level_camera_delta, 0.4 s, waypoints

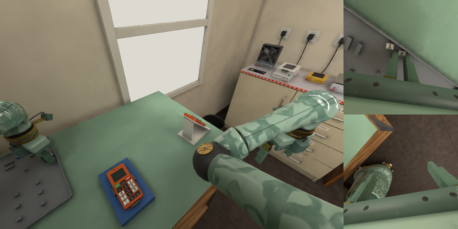R 354 414 280, 0 100 0, 97 0 23, 110. L -444 443 283, 0 100 0, 93 0 -37, 13. Base. Camera 462, 0 63 77, 100 0 0

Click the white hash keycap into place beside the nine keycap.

R500500500 L513469496500497500487 B500500500
